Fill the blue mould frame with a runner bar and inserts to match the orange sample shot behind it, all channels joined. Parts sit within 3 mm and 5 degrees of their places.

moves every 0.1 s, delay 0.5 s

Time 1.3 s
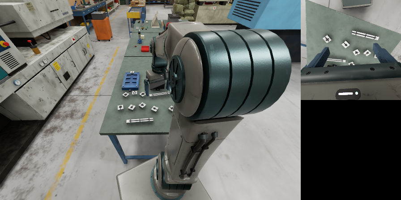C546 R510603364500600499408499460110e520520281

hold
B500500502
B498500508
B496500517
B494500527
B493500535
R499500500 B491500543
B490499550
B488499556
B486499562
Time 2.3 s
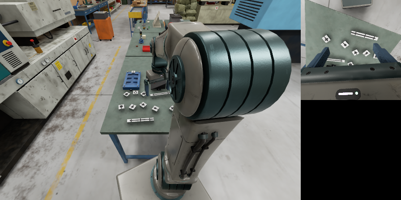C546 R511603364500600499408499460110e520520281

B485499567
B484499572
B484499577
R500500500 B483499580
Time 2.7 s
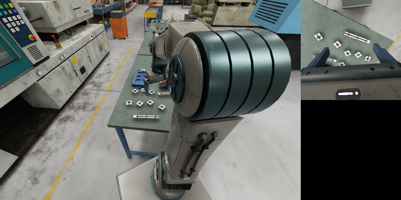C546 R510603364500600499408499460110e520520280

B482498584
B481498585
B482498586
R500500500 B482498584
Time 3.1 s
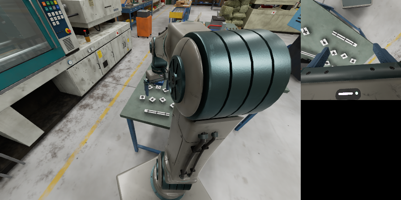C546 R510603364500600499408499460110e520520281

B482498584
B482498582
B483498579
B483498576
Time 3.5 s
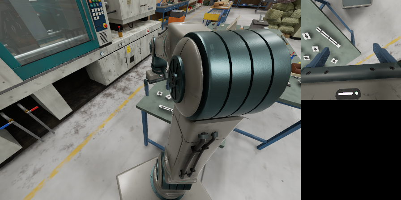C546 R510603364500600499408499460110e520520280

B484498572
B485499567
B487499560
B488499555
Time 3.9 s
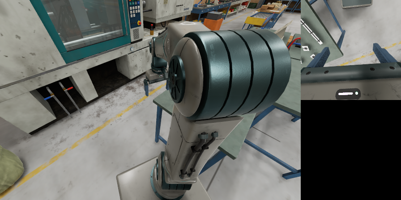C546 R510603364500600499408500460110e520520280

B490499549
B491499542
B493499534
R501500501 B495499526
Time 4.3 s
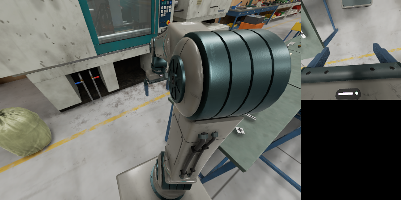C546 R510603364500600499408500460110e520520280

B497499517
R501500501 B498499509
R501500500
hold
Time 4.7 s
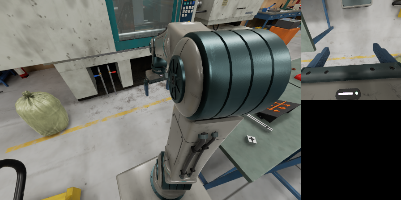C546 R510603364500600499408500460110e520520281

hold
B500500500
B501500500
B505500498
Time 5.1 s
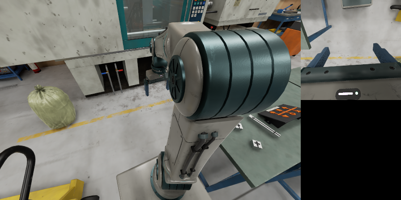C546 R510603364500600499408500460110e520520281

B511500496
B517500494
B522500494
B527500494
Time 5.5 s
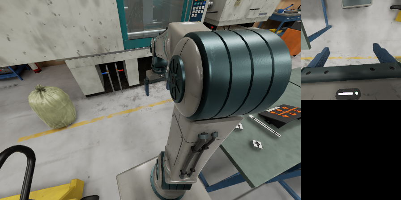C546 R511602364500600499408499460110e520520281

B532500492
B536500490
B541500486
B546500484
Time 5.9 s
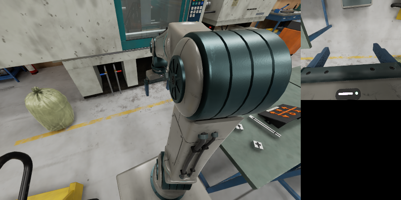C546 R511602364500600499408499460110e521520280

B551500482
B554499480
B558499477
R501500500 B561499476
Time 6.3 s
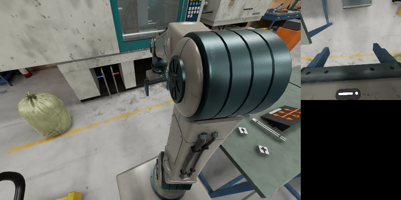C546 R510602364500600499408499460110e520520281

B564499476
B567499474
B570498473
B572498472
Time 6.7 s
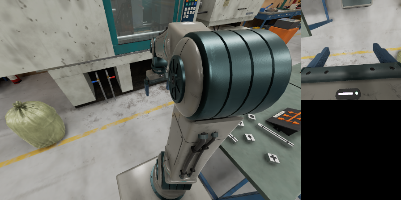C546 R511602364500600499408499460110e520520281

B574498472
B575498473
B576498472
B576498471
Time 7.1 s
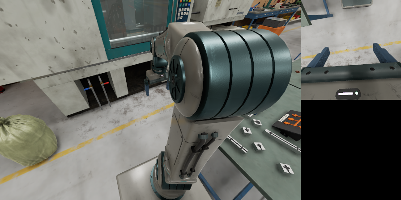C546 R511602364500600499408499460110e520520281

B577498471
B576498471
B576498472
B575498472
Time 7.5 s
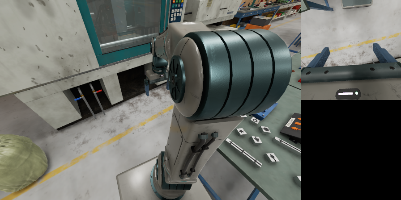C546 R511603364500600499408499460110e522520277

B574498472
B571498473
B569498474
B567498475
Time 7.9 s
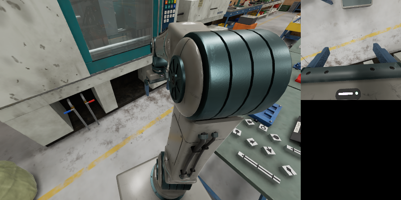C546 R511603364500600499408499460110e520520281

B565498477
B561499478
B558499480
B554499480
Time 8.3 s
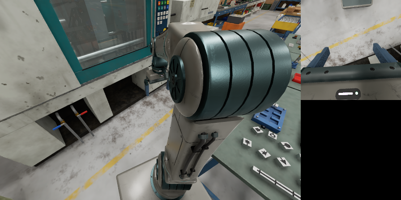C546 R511603364500600499408499460110e520520281

B550499480
B545499482
B541499485
B536499487
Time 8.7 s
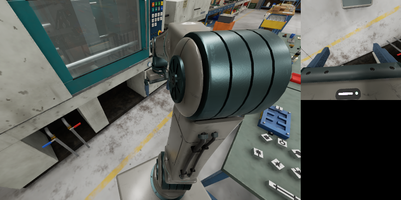C546 R511603364500600499408499460110e520520281

B532499489
B527499491
B521500494
B515500496
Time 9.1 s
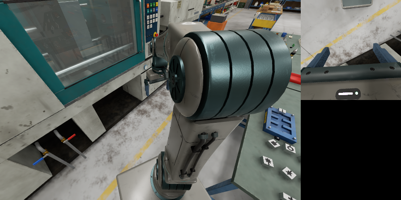C546 R511603364500600499408499460110e520520281

B510500496
B505500496
R500500500 B503500496
B503500492
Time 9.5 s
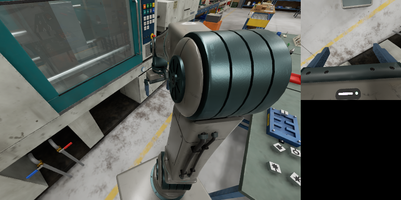C546 R511603364500600499408499460110e521520279

B505500486
B508499481
B512499476
B515499472
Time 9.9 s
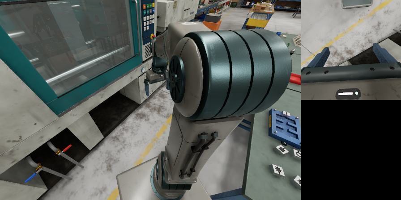C546 R511603364500600499408499460110e520520280

B517499468
B519499464
B521499459
B524499454
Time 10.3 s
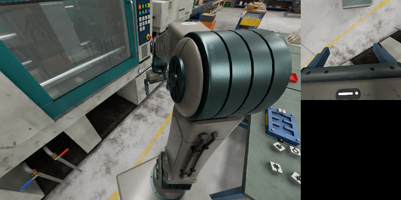C546 R511602364500600499408499460110e520520280

R501500501 B526499449
B528498445
B530498440
B532498436
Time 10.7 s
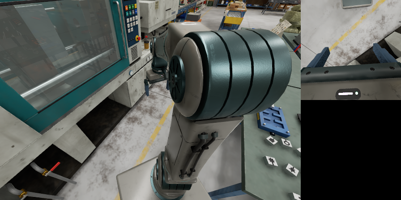C546 R511602364500600499408499460110e521520280

B534498433
B536497429
B538497425
B539497423
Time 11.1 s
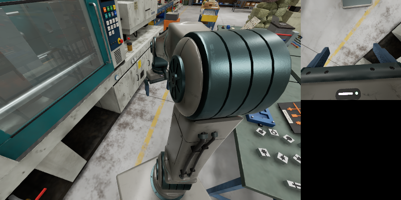C546 R511602364500600499408499460110e521520279

B539497421
B540496418
R501500500 B542496416
B543496415
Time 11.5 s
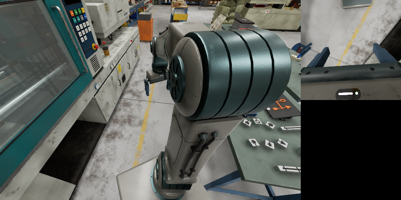C546 R511602364500600499408499460110e521520279

B543496415
B543496413
B543496414
B543496414
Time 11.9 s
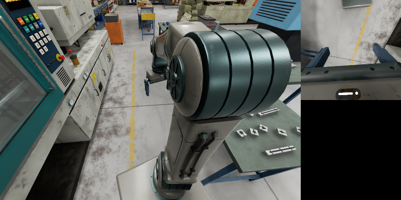C546 R511602364500600499408499460110e520520281

B544496414
B543496414
B543496415
B542496417
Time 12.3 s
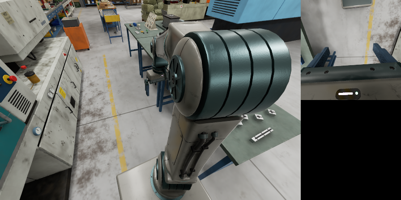C546 R511603364500600499408499460110e521520279

B541496420
B540496422
B539496425
B537496428
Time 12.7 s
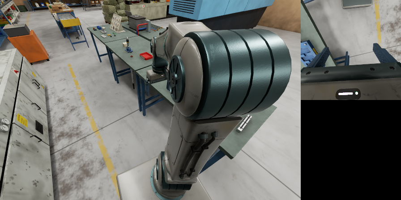C546 R511603364500600499408499460110e521520281

B536496432
B534497436
B533497441
B531497444
